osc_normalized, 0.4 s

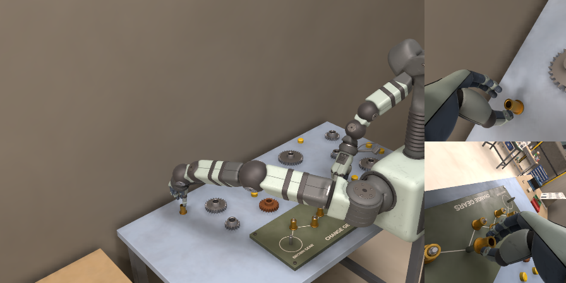R 329 -48 91, -1 0 -100, -17 99 0, 13, tips 13 25 104, 20 52 105, 5 49 105, -8 36 47. L 693 379 56, 0 -1 -100, -96 28 0, 34, tips 13 -16 105, 20 -63 106, 5 -63 105, -8 -34 55. Base. Camera -586 1197 1209, 68 -52 -52, -63 -77 -6

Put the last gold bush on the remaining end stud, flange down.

[0.005, 0.002, -0.031, 0.021, -0.018, 0.000, 0.99, 0.000, 0.000, 0.000, 0.000, 0.000, 0.000, 0.000, 0.000, 0.000, 0.000, 0.000, 0.000, 0.000, 0.000, 0.000, 0.000, 0.000, 0.000, 0.15, 0.000, 0.000, 0.000, 0.000, 0.000, 0.000, 0.000, 0.000, 0.000, 0.000, 0.000, 0.000, 0.000, 0.000, 0.000]
